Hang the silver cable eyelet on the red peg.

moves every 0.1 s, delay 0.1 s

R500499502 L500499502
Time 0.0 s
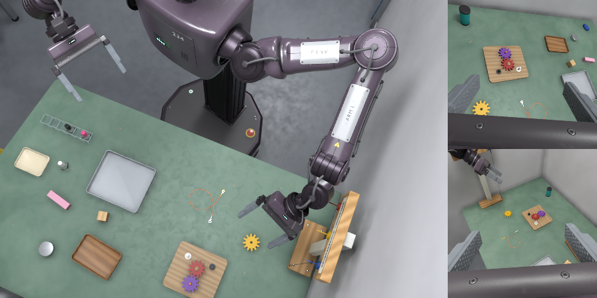C574 R430730354550556434422495437110e355737443 L521796278433565464432465565110e588720373

B500497500
B501488502
B501476504
R495500505 B502465505
B502455505
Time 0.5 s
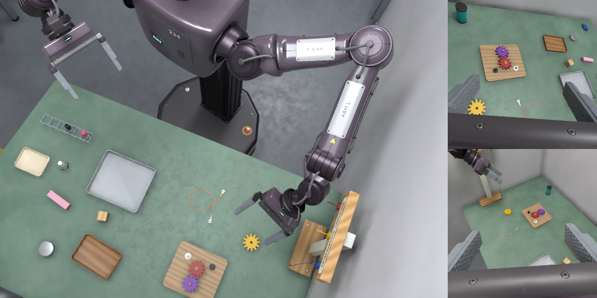C574 R426730357550557435423495436110e351737445 L518797281433565464432464564110e584720376

B503447507
B503441508
L501500500 B503439508
B503439508
B504440509
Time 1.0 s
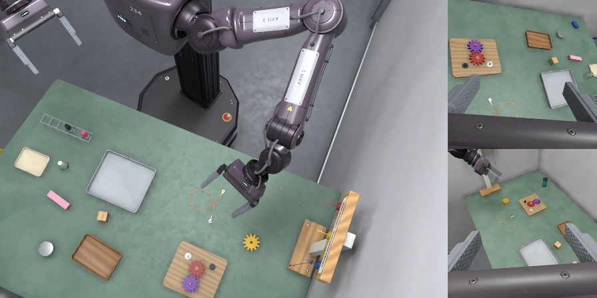C574 R400730373552556436425495434110e325737458 L494796300434565462430465562110e560720395

B504443508
B503449507
B502457506
B501467504
B501478503
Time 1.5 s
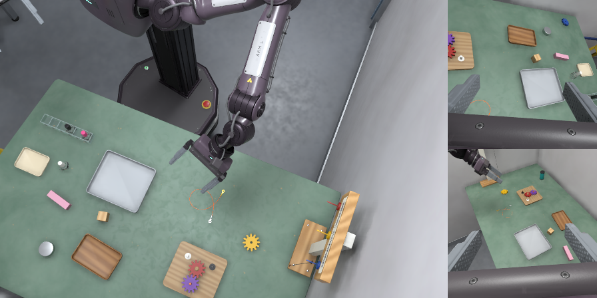C574 R377730387554556437427495432110e299736469 L473796316435565460428465560110e536720414

B500490502
hold
hold
hold
hold
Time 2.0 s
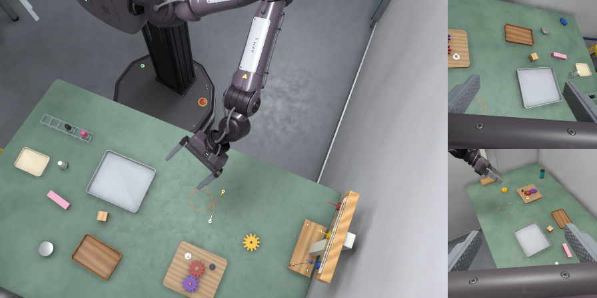C574 R376730388554556438427495432110e294736472 L472796318435565460428465560110e531720417

hold
hold
hold
hold
hold
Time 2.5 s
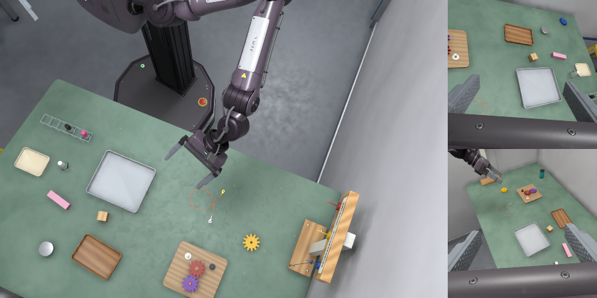C574 R375730388554556438427495432110e294736472 L471796318435565460428465560110e531720417

L503508499501498496460
L506519497502496491460
L511535493503494486460
L517549489505491481460
L519557487505490478460
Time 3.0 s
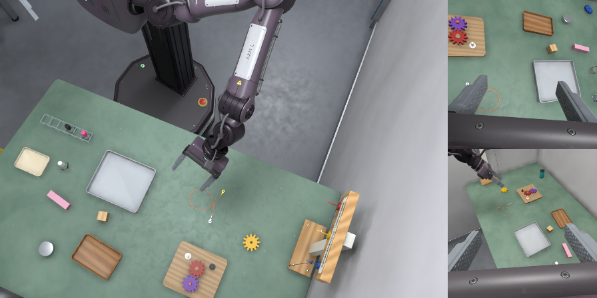C574 R375730388554556437427495432110e294736472 L476808316450576459419475553083e530719412

L519559487505490478460
L518559489505490480460
L517559490504490481471
L514559490503491483500
L511557490503492485500
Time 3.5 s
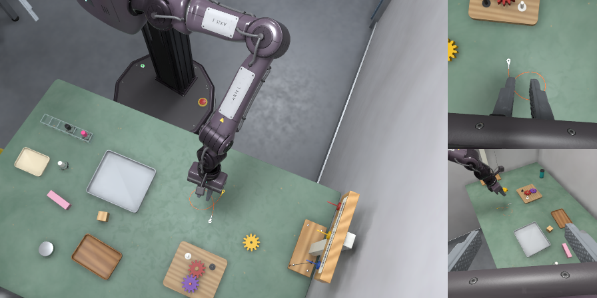C574 R375730388554556438427495432110e294736472 L485842308490592461407505536018e527732389

L509552491502494488500
L506545493501496492500
L503531495500497496500
L501518498500498498500
L501507500
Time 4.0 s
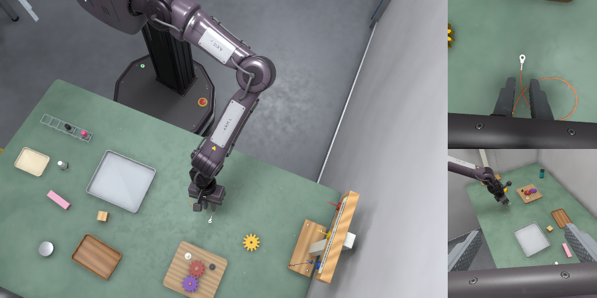C574 R375730388554556438427495432110e294736472 L489866303508593465406518528018e522756377

hold
hold
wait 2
L499498501
L499497502
hold
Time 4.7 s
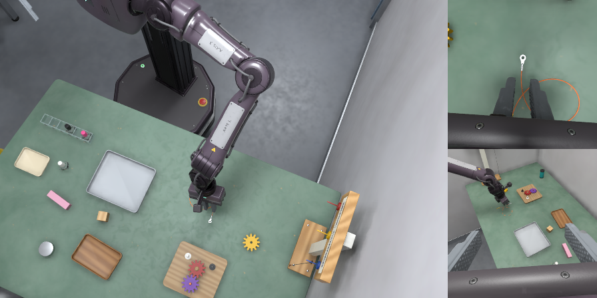C574 R375730388554556438427495432110e294736472 L489867303508593465406519527018e521758376

hold
hold
L501501497504500501500
L502504492509500502500
L502508491512499503500
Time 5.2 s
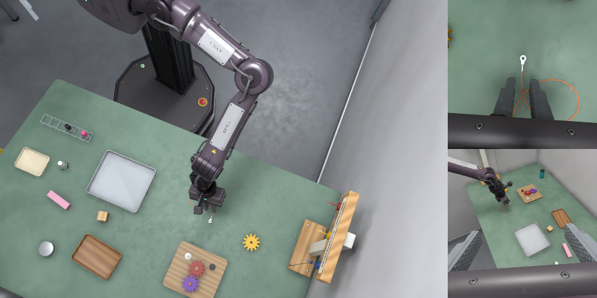C574 R375730388554556438427495432110e294736472 L490868302507595469405517528018e521758376

L502511493514499503500
L501512495515499503500
L500513498514499503500
L499512500511500503500
L499509502507500502500
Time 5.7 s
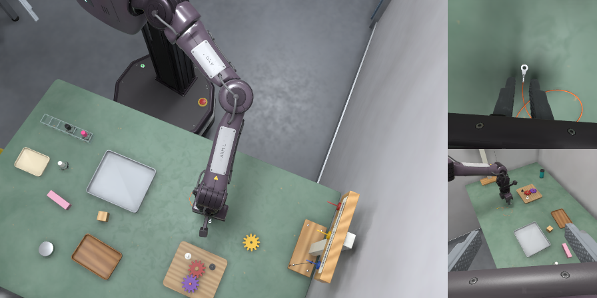C574 R375730388554556438427495432110e294736472 L490875298501600495404502529018e509772368

L500506503504499500500
L501504502
hold
L500500501
hold
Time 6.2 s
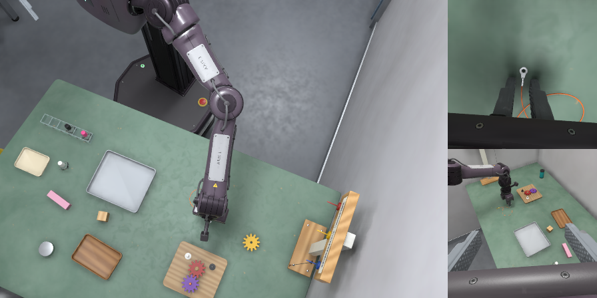C574 R375730388554556438427495432110e294736472 L490878299500600500404500528018e502776364

hold
L500500501499500500482
hold
hold
hold
hold
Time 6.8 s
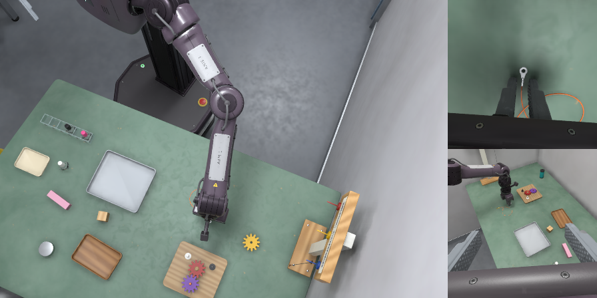C574 R375730388554556438427495432110e294736472 L490878299500600500404500528007e502776364

hold
hold
hold
L500492501
L501482501498501499500
L502471500492502495500
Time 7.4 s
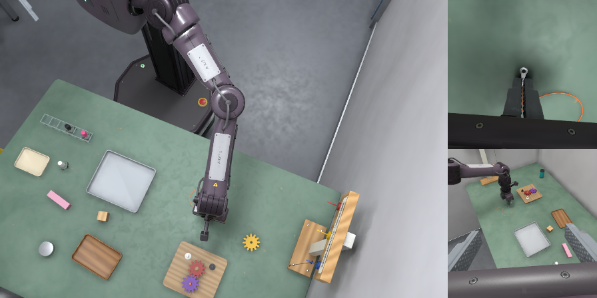C574 R375730388554556438427495432110e294736472 L490876298500600499404501529003e503775364

L503462498486503492500
L505457497481503489500
L505456495476503486500
L505455495473502485500
L506453495472501485500
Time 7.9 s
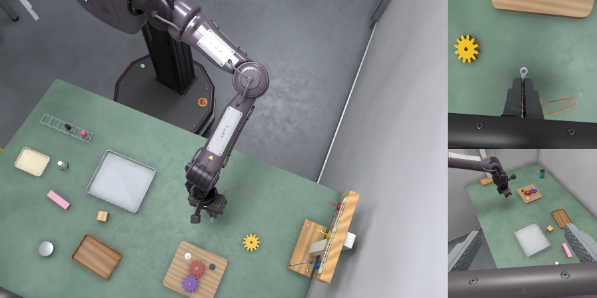C574 R375730388554556438427495432110e294736472 L493854296520592465409531528003e519760373

L507451496472500486500
L509449496472498487500
L512447497471496488500
L514446498470494488500
L518446500471491490500
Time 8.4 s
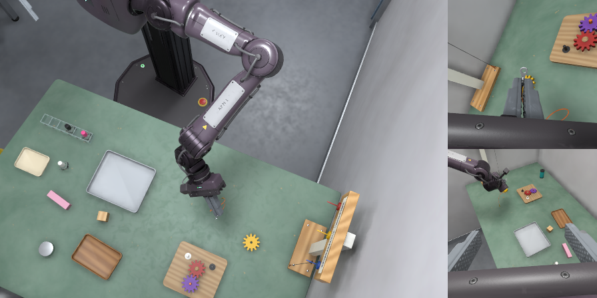C574 R375730388554556438427495432110e294736472 L498826293542553426421561499003e525744381

L522446501472490493500
L528447503472488495500
L535449505472486498500
L541454506473484501500
L548461507474482504500
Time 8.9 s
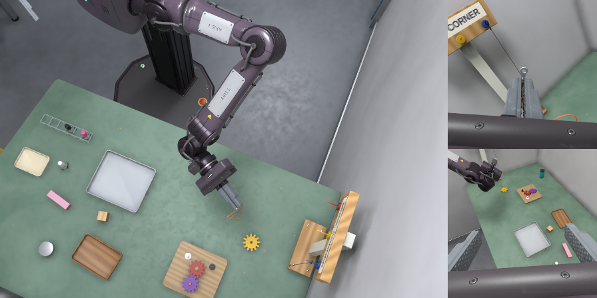C574 R375730388554556438427495432110e294736472 L514797295563506423433554449003e524731383

L551469508476481507500
L549480508481483509500
L545487508484484511500
L539492508487486511500
L533496507490489510500
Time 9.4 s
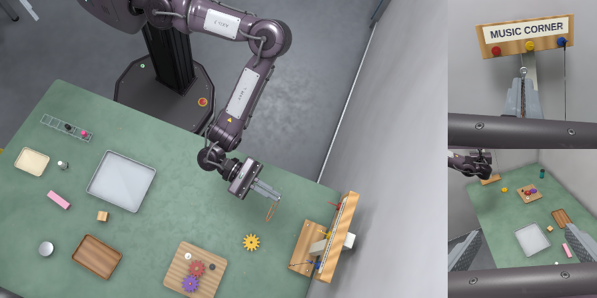C574 R375730388554556438427495432110e294736472 L540785298586493449450517415003e529735391

L528497506491490509500e505520507
L520498505494493507500e503516503
L511500503496496505500
L505499502
hold
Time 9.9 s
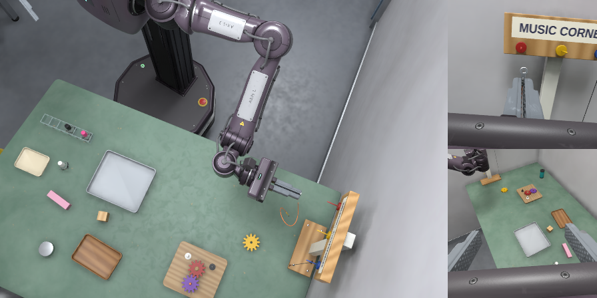C574 R375730388554556438427495432110e294737472 L552785300592500461461500408003e532745395

hold
hold
hold
hold
hold
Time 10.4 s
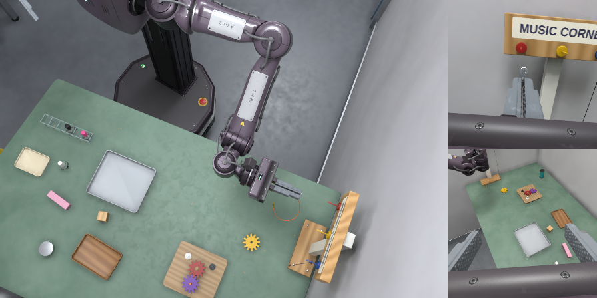C574 R375730388554556438427495432110e294737472 L552785300592500461461500408003e532745395

hold
hold
hold
hold
hold
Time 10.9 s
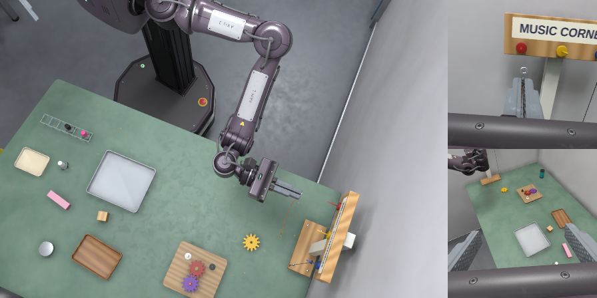C574 R375730388554556438427495432110e294737472 L552785300592500461461500408003e532745395

hold
hold
hold
hold
hold
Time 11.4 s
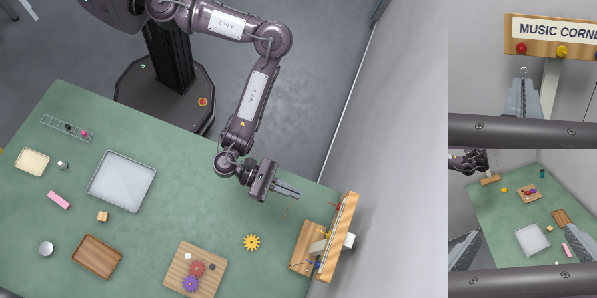C574 R375730388554556438427495432110e294737472 L552785300592500461461500408003e532745395

hold
hold
hold
hold
hold
